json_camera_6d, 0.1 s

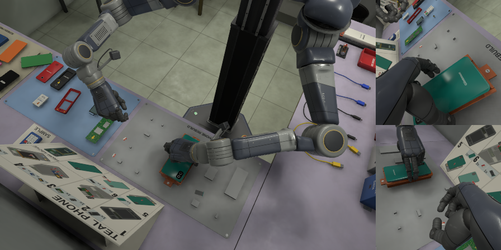R -212 -42 885, 35 36 86, 25 85 -46, 4, tips 17 33 106, 18 61 108, 6 43 74, -10 41 66, -21 39 59. L -16 110 897, -5 49 87, 86 46 -21, 87, tips 15 4 124, 24 -98 125, 6 -98 125, -10 -41 62, -22 -40 56. Base. Camera 880, 5 -48 -87
{"right": {"position": [-0.212, -0.042, 0.885], "rotation": [0.902, -0.379, -0.209, 0.250, 0.851, -0.462], "gripper": 0.004, "thumb": [0.017, 0.033, 0.106], "index": [0.018, 0.061, 0.108], "middle": [0.006, 0.043, 0.074], "ring": [-0.010, 0.041, 0.066], "little": [-0.021, 0.039, 0.059]}, "left": {"position": [-0.016, 0.110, 0.897], "rotation": [0.501, -0.742, 0.445, 0.864, 0.460, -0.205], "gripper": 0.087, "thumb": [0.015, 0.004, 0.124], "index": [0.024, -0.098, 0.125], "middle": [0.006, -0.098, 0.125], "ring": [-0.010, -0.041, 0.062], "little": [-0.022, -0.040, 0.056]}, "base": [0.000, 0.000, 0.000]}

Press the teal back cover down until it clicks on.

{"right": {"position": [-0.213, -0.042, 0.885], "rotation": [0.902, -0.379, -0.209, 0.250, 0.851, -0.462], "gripper": 0.004, "thumb": [0.017, 0.033, 0.107], "index": [0.018, 0.060, 0.107], "middle": [0.006, 0.043, 0.074], "ring": [-0.010, 0.041, 0.066], "little": [-0.021, 0.040, 0.059]}, "left": {"position": [-0.016, 0.110, 0.897], "rotation": [0.501, -0.742, 0.445, 0.864, 0.460, -0.205], "gripper": 0.086, "thumb": [0.015, 0.004, 0.124], "index": [0.024, -0.098, 0.125], "middle": [0.006, -0.097, 0.125], "ring": [-0.010, -0.041, 0.065], "little": [-0.021, -0.039, 0.059]}, "base": [0.000, 0.000, 0.000]}
